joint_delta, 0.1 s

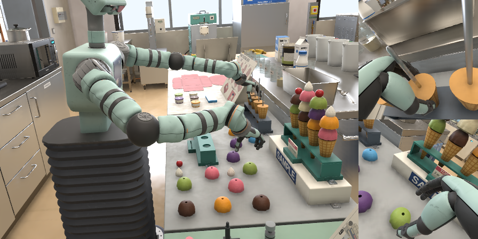R joints 46 61 -43 89 93 -55 36, 562 -251 910, -10 34 -94, 97 24 -1, 64, tips 13 1 105, 18 78 106, 4 78 105. L joints 73 39 -64 42 73 -50 76, 735 281 918, 17 -29 -94, -87 -50 0, 42, tips 13 -11 104, 18 -67 105, 3 -66 105. Torso joints 273. Base. Camera 317 -1215 1398, 1 94 -35, 100 -3 -6

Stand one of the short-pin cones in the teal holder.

R498437495422496531430501t500500500i500500500m500500500 L500502500504500499502484t501486498i500508499m500505499 B500500500
